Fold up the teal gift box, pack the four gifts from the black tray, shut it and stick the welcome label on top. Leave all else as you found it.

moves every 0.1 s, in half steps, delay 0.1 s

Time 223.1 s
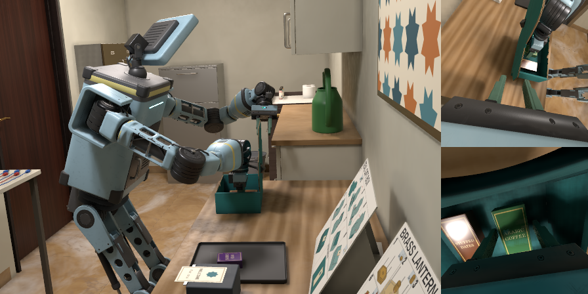C512 R512649680500600500488500401073e469592617 L541593739490576436401496510036e487587808

R501398498e518454488
R499384493e516450483
R494396478e508454475
R487432444e489470450
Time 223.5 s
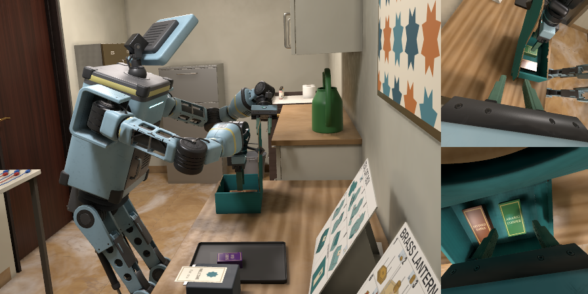C512 R512629679500600500488500401073e472584615 L541593739490576436401496510036e487587808

R480462413e469482424
R475486390
R473496380
R472504375
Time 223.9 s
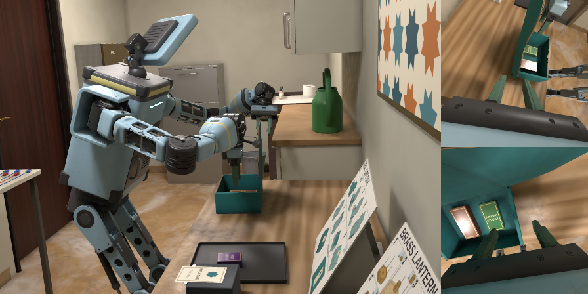C512 R508622663500600500488500401073e466579600 L541593739490576436401496510036e487587808

R475508374501500503509
R481508375501498503500
R486510375e425478431
R490514374498498499500
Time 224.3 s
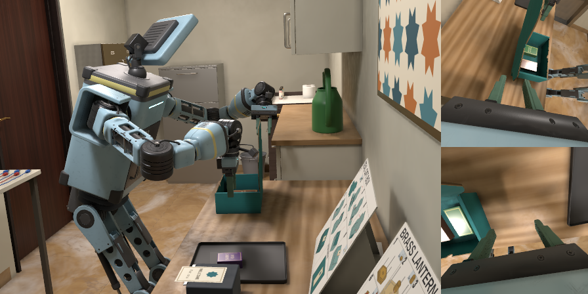C512 R503623633500600501489501401082e450578581 L541593739490576436401496510036e487587808

R494514371498496499500
R493516373500496500500
R495516374499496502500
R495516374499496502500
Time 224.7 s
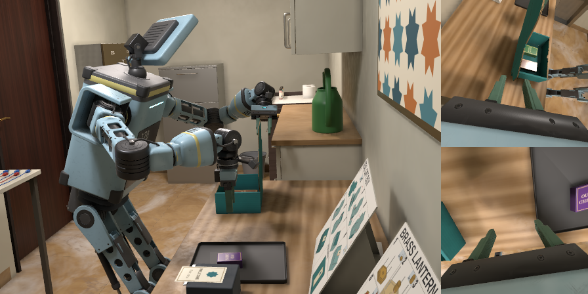C512 R501626605500600500491500400082e435574570 L541593739490576436401496510036e487587808

R495514372500496500500
R493516373500496500500
R495516374498496499500e472484488
R495516374498496499500
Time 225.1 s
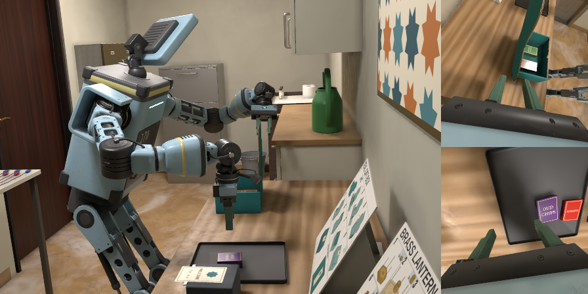C512 R500630578500600501495501400082e426571566 L541593739490576436401496510036e487587808

R495514383498496499500
R496510427
R498502473
hold
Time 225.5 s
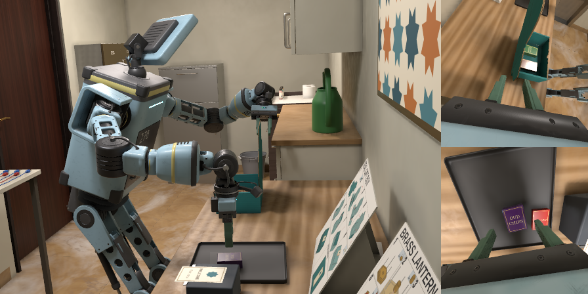C512 R500632558500600500497500400082e423570565 L541593739490577436401496510036e487587808

hold
hold
hold
R500548500500500500486
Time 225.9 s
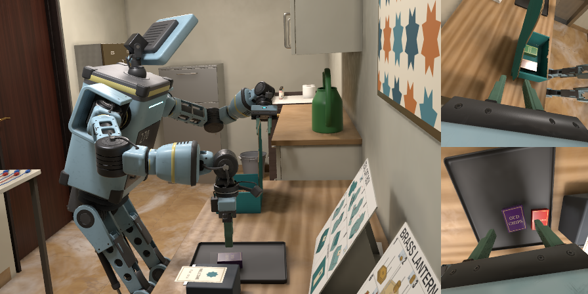C512 R500632558500600500497500400082e423570565 L541593739490576436401496510036e487587808

R498592499502500501482
R497590501
R500554500500500500460
R500524500498500499460
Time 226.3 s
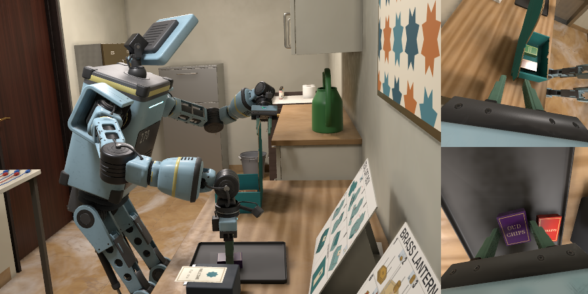C512 R500647558500600501496501400057e425575567 L541593739490577436401496510036e487587808

R500510500498500499490
R500510500500500500490
R499502502500500500490
R500464506500500500490
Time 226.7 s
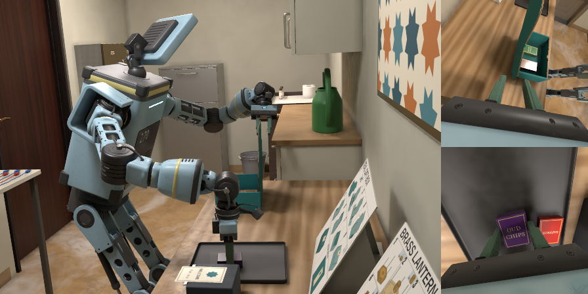C512 R500648558500600500496500400053e426576567 L541593739490576436401496510036e487587808

R500422520e488466486
R505420554500502500500
R505450591
R508472614500504500500
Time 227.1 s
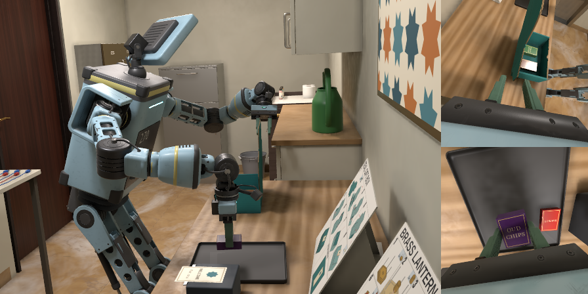C512 R500635566500600500496500400053e424571565 L541593739490576436401496510036e487587808

R510478621
R508482625502504501500
R506482624e541508517
R508482625500504500500e548508520
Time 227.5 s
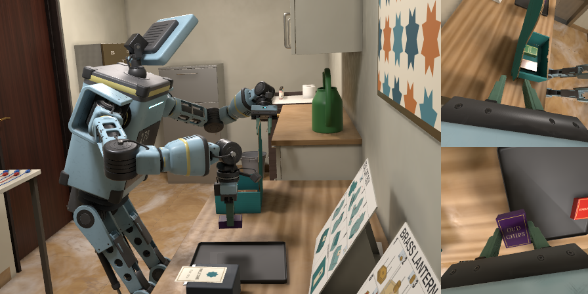C512 R501630592500600500493500400053e428573567 L541593739490576436401496510036e487587808

R508480625500504500500e554512527
R506482624502504501500e559516536
R509480623e563514542
R509484623500502500500e569516548
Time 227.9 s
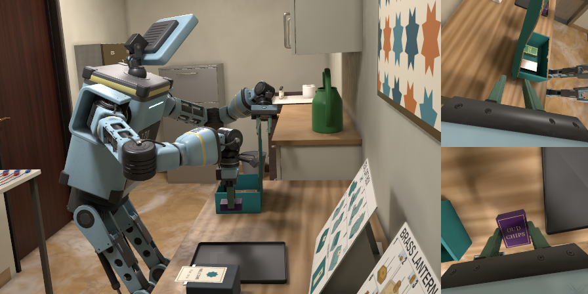C512 R503626619500600500490500400053e439575573 L541593739490576436401496510036e487587808

R511486624500502500500e574516557
R515490624500502500500e574514566
R516492622
R518496623
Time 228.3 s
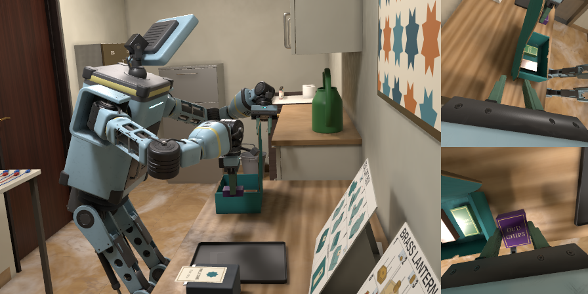C512 R505623646500600500489500401053e455578585 L541593739490577436401496510036e487587808

R521500624
R522500622501500498500
R522500622
R522500622e547496605
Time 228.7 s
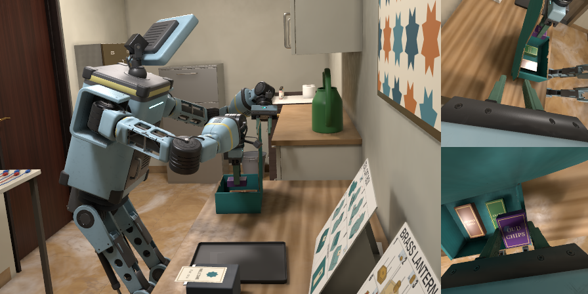C512 R509623669499600500489500401053e469581605 L541593739490577436401496510036e487587808

R522502622e541490608
R522500622e533488612
R519502614
R514500571
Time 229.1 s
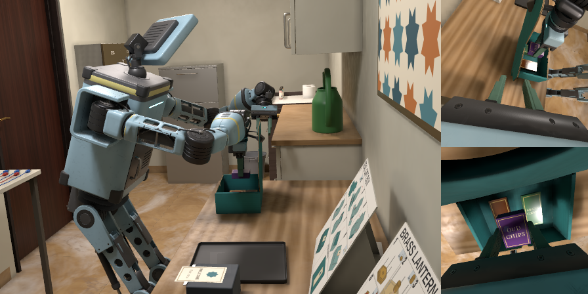C512 R514623698499600500489500401053e478579629 L541593739490577436401496510036e487587808

R505500524
hold
hold
hold
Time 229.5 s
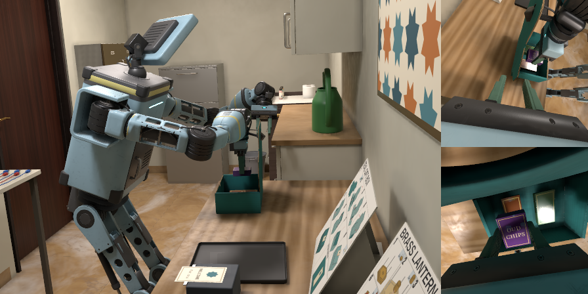C512 R515624704500600500489500401053e479579637 L541593739490577436401496510036e487587808

hold
R500538500500502500500
R501572498
R499580497
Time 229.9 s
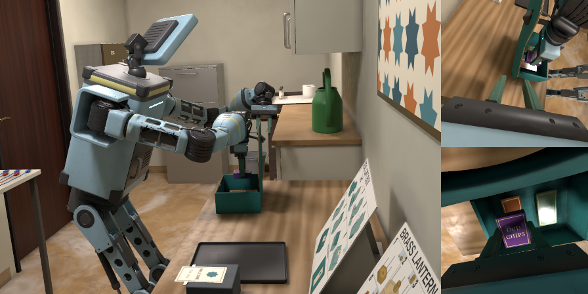C512 R515626704500600500488500401053e479580637 L541593739490576436401496510036e487587808

R500562500
R500546500
R500534500498500499520
R500518500
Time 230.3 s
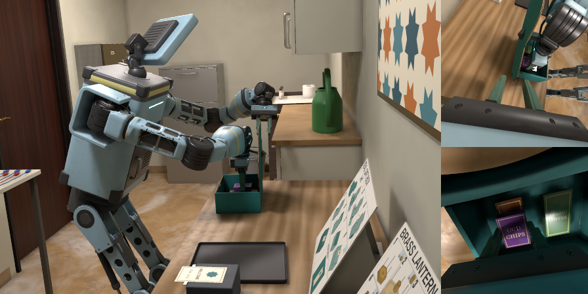C512 R515641704500600500488500401053e476587638 L541593739490576436401496510036e487587808

hold
hold
R500492500
R500448500e512472492
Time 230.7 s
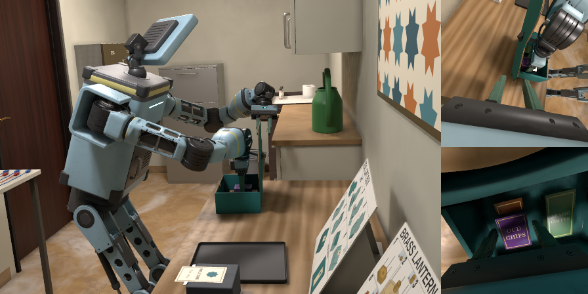C512 R515643704500600500487500401073e476588639 L541593739490576436401496510036e487587808

R500406496e519454486
R497400477e514456471
R491424455e505472452
R484456424e491488424
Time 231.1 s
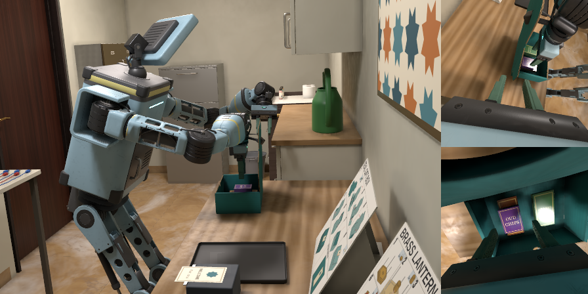C512 R515627702500600500488500401073e478581635 L541593739490576436401496510036e487587808

R480484398e477502401
R478496382e467496388
R475502379e462482384
R475500379e453478389
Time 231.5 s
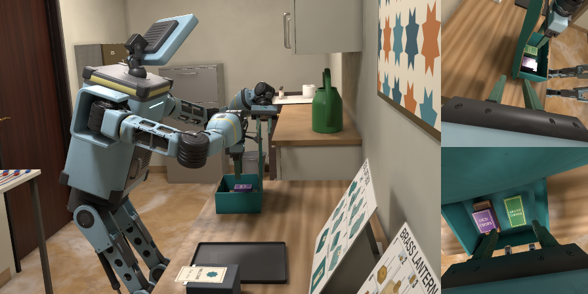C512 R511622682500600500488500401073e474579616 L541593739490576436401496510036e487587808

R475502379501500503500e443488398
R477502380501498503500e436492406
R478504378499494502512e431492412
R478504378499486502500e427488417
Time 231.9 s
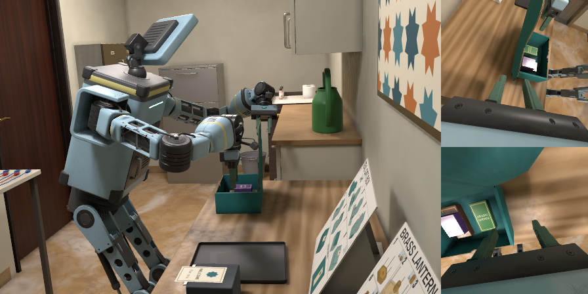C512 R506622656500600500488500401073e463576593 L541593739490576436401496510036e487587808

R480506379499478502500e425484425
R484508378500468500500
R487510377500458500500
R487512377499450502500
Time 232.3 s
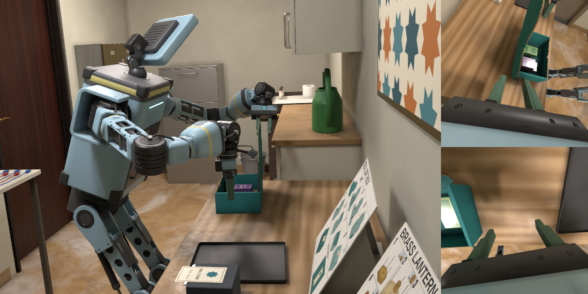C512 R501623626500600500508500400085e446573576 L541593739490576436401496510036e487587808

R489512378499448502500
R489512378499446502500
R489514378500446500500
R489512378500446500500e448478478
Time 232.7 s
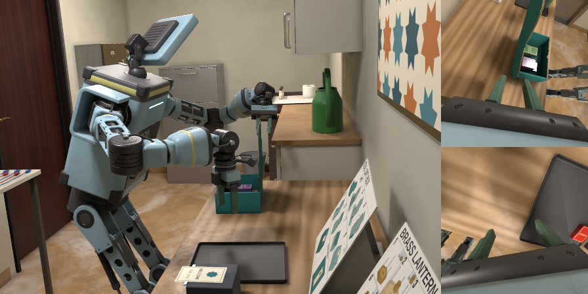C512 R499626600500600500546500411085e431569567 L541593739490576436401496510036e487587808

R489512378500446500500
R489512378498444499500
R487514377499444502500
R489510378499446502500
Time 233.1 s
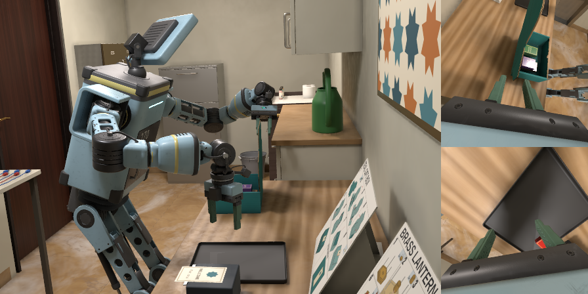C512 R496629574500600500577500436085e422566564 L541593739490576436401496510036e486587808

R489512378500446500500
R487512377498444499500
R489512387498448499500
R495508430500468500500
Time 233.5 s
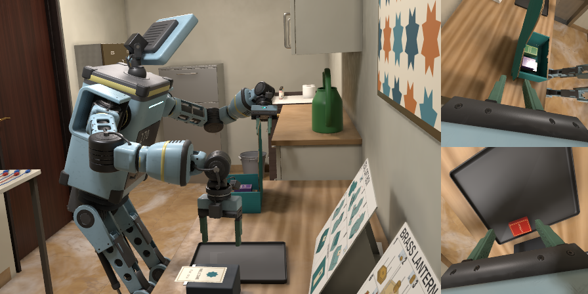C512 R494631547500600500596500472085e419566563 L541593739490576436401496510036e487587808

R499502476
hold
hold
hold
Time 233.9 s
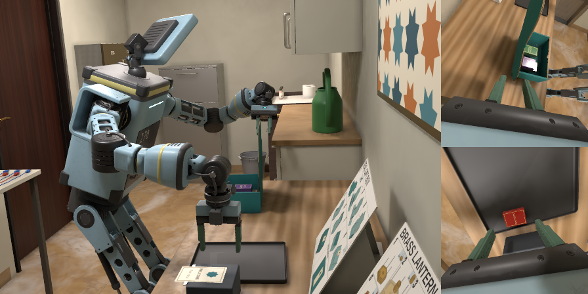C512 R494632541500600501598500481085e421566563 L541593739490576436401496510036e487587808

hold
R501550503e507510503
R502592505498498499483
R501588503
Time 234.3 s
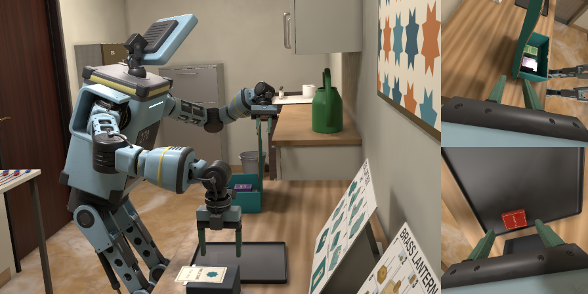C512 R494639542500600500598500481085e422567564 L541593739490576436401496510036e487587808

R500552500500500500460
R500526500500500500460
R499514502500500500490
R499514502499500502490
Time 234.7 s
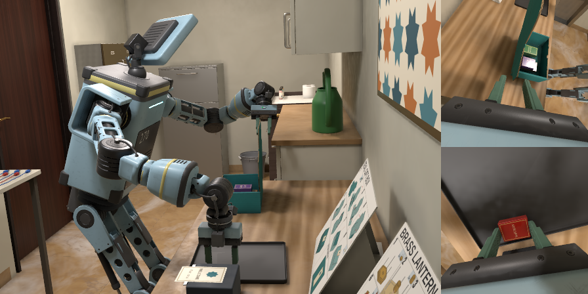C512 R494647542500600500598500481058e424571565 L541593739490576436401496510036e487587808

R499506502500500500490
R501466509500504500490
R503424523500510500500
R507422560500526500500
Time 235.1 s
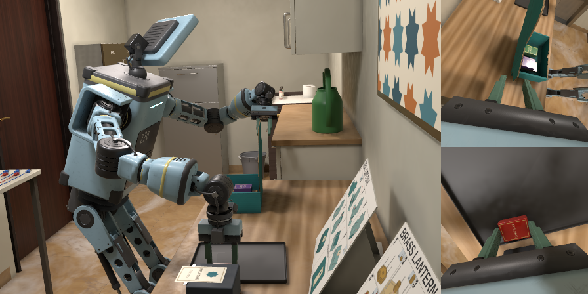C512 R494642543500600500598500479057e423571565 L541593739490577436401496510036e487587808

R509454597500542500500
R512476620500552500500e501490498
R514482627500556500500
R515484630503558499500
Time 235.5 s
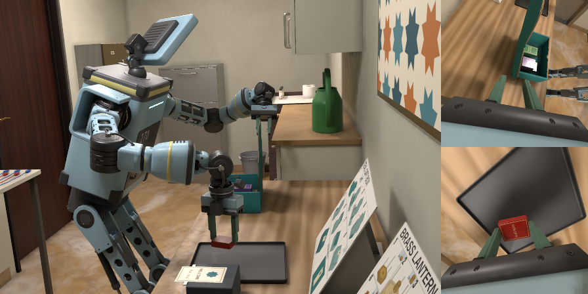C512 R496633561500600499589499454057e420566563 L541593739490576436401496510036e487587808

R512486631503558499500
R513484629500556500500
R515484630500556500500
R515484630500558500500e557512524
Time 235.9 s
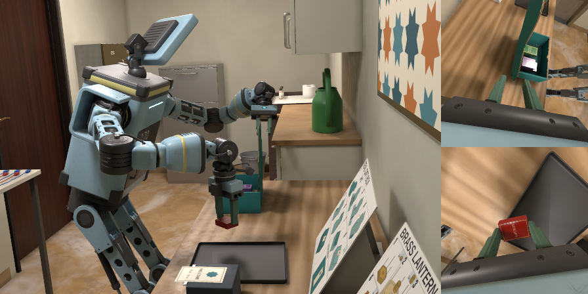C512 R499629592500600499558499419057e426568565 L541593739490577436401496510036e487587808

R513484629503558499500e563514531
R513484629503558499500e567516537
R513486629500556500500e574518546
R515486628500550500500e579518555
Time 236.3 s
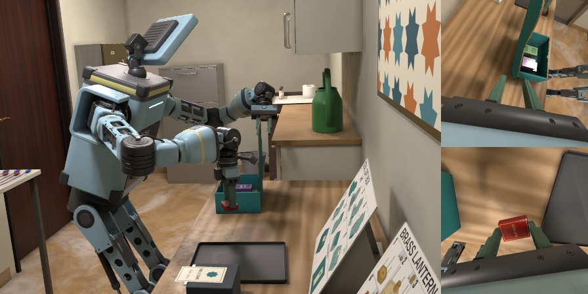C512 R501626616500600500524500403057e439572572 L541593739490577436401496510036e487587808

R519488630501542498500e579518564
R520492628501532498500e580518573
R522494629501520498500e578514583
R524500627500510500500e574512592
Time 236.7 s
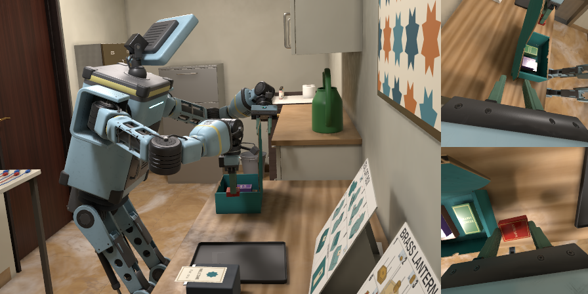C512 R505623644500600500493500400057e456575585 L541593739490577436401496510036e487587808

R527500626e569508599
R527502626e560508604
R526502619e551504600
R516500574
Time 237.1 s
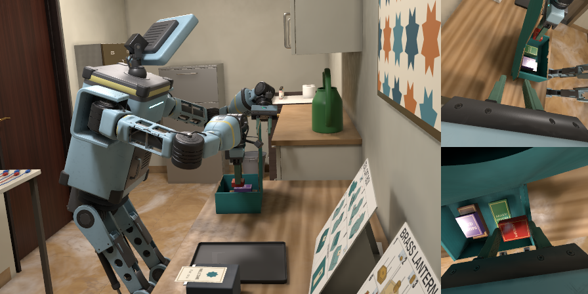C512 R511623675499600499488499401057e471578607 L541593739490577436401496510036e487587808

R505502524
hold
R499500497
R500506500
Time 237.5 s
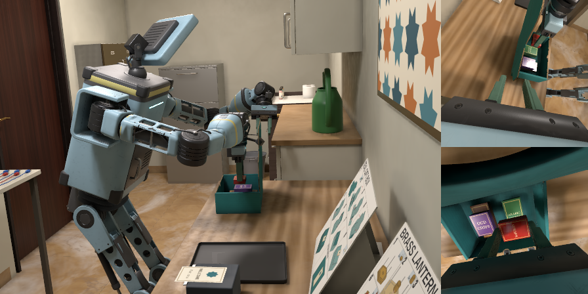C512 R512624681500600500488500401057e475578615 L541593739490577436401496510036e487587808

R500538500
R499570497500502500500
R499574497
R499562497
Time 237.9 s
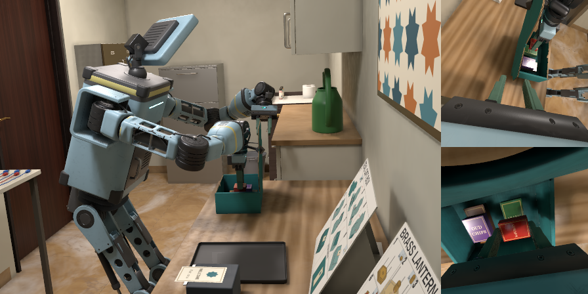C512 R512633681499600500488500401057e473581615 L541593739490576436401496510036e487587808

R500546500
R500532500501500498520
R500518500
hold
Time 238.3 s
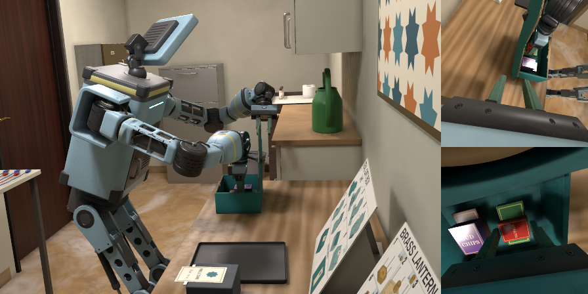C512 R512642681500600500487500401070e472586616 L541593739490576436401496510036e487587808

hold
hold
hold
hold
R503490499e496500505 L500490500e500494496
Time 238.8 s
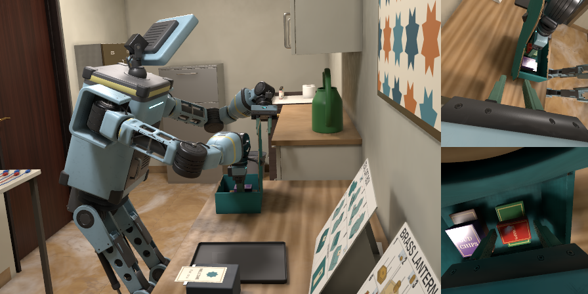C512 R512643681500600500487500401077e471587616 L541593739490576436401496510036e487587808

R504470500499500497500e481506514 L500470500501500498500e498480488
R504452502e468504525 L500450500500500496500e494462484
R500452500e463498532 L498450499e488452482
R497464501e458494537 L500464500e484454480
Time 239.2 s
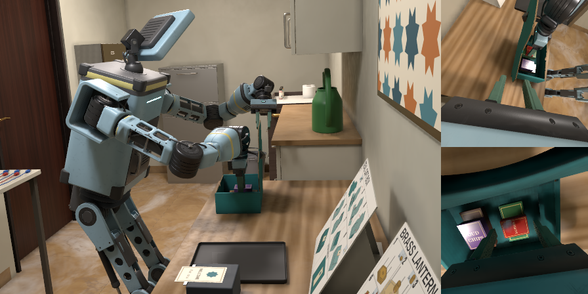C512 R513635681502600500487500401077e468588618 L541585739492576436401498510036e486583806

R493488501499500502500e461508536 L500490500500500504500e487472479
R493508501500500504500e470526529 L500510500e494496484
Re487526516
R500502500 L500502500502500501500
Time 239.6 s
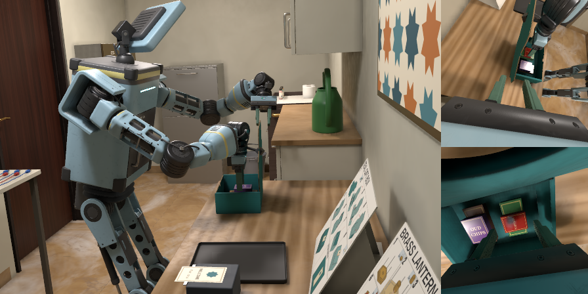C512 R512633681499600500487500401077e460589625 L541584739490576436401495510036e484577802

hold
L500498500
R499486497 L499510497499500497500
R497448486e515470476 L491540492499502493500
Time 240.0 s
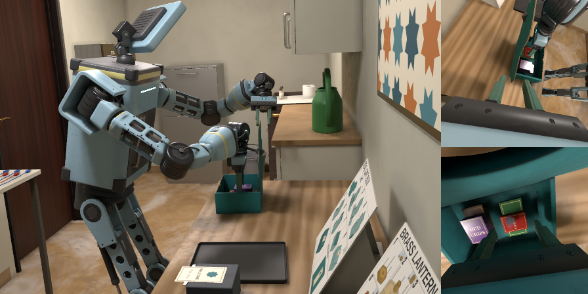C512 R512633681500600500487500401077e460590626 L541583739490577437401496510036e484577802

R493422465e521440444 L482558490499504493500
R484440424e505432406 L486538492498502495500
R477470390e475454390
R472486375502498501500e452476393
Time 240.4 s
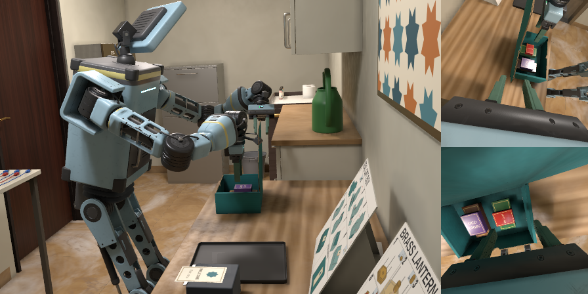C512 R510621673501600500488500401077e462581615 L538592738492576436401500512036e480583804

R473488380503494499460e442486402
R478486393504488495460
R483486411507478490467
R493482430510466482500
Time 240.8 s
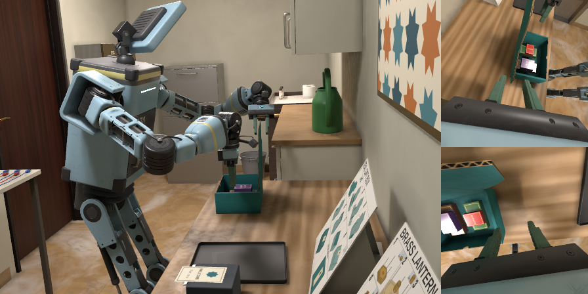C512 R504618645504600503494503400047e450577593 L538592737492576436401500512036e480583804

R498480447512454477500 L500500500
R505478463516446472500
R510476476519440471500
R519470486519436471500
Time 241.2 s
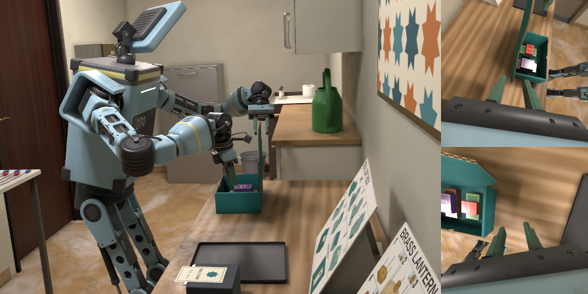C512 R505613635519597517531511405036e437573580 L538592737492576436401500512036e480583804

R528466495519434471500
R540462504518434473500
R547458511517434475500
R556452521518432477500
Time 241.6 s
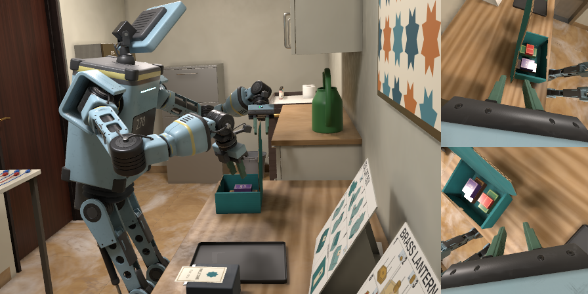C512 R511605634524588541573511433036e431571575 L538592737492576436401500512036e480583804

R563450526517430479500
R566448528516430478500
R559454525515438480500
R532474516507464488500
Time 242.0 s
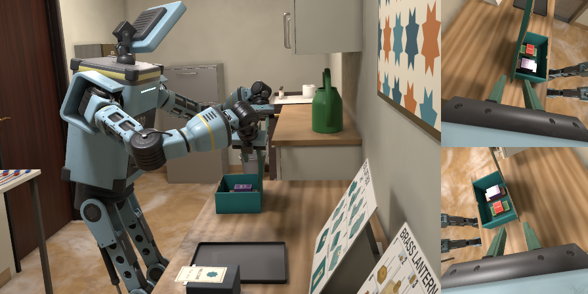C512 R525594640511578561598503479036e445570584 L538592737492576436401500512036e480583804

R508492506
hold
R499500497
R502508505 L501506498
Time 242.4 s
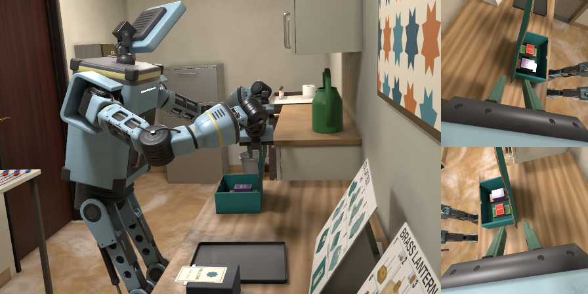C512 R527592641508577564599500489036e451569589 L538592737492576436401500512036e480583804

R504524521 L501522487
R505538535 L499538476502502501500
R504544541 L496544468
R504544541501500503500e506516516 L494544463
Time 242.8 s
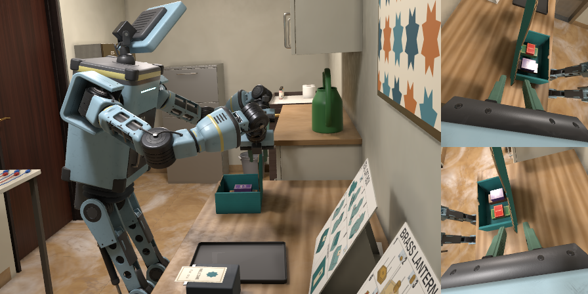C512 R528597645508577564599500488036e451571591 L538596735492576436401500512036e480584802

R504544541e507516518 L494544458
R505540535500502500464e506516518 L496540464500498500464
R502522520 L498522480
R500506506500500500500
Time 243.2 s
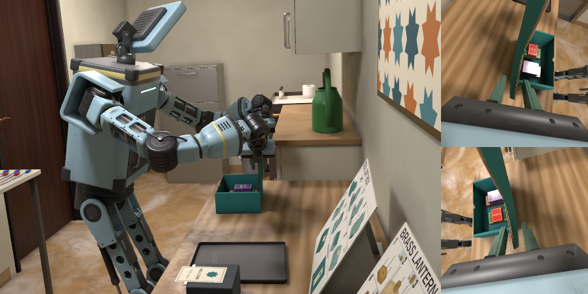C512 R529607654507577564599501488023e453575595 L537606726492577436401499512026e479589798

R500500500
L500500500
hold
R500500500500508500500 L498500499500494500500
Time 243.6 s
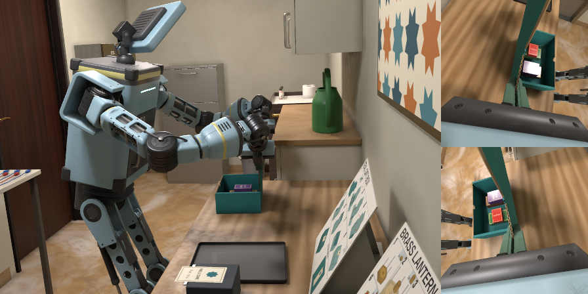C512 R529607654507577564599501488002e453575595 L537606726492577436401500512002e478589798

R494500504499528497500 L493500497500472500500
R487500505499548497500 L486500496500452500500
R481500509499554497500 L480500496500446500500
R483500510499556497500 L479500493500444500500
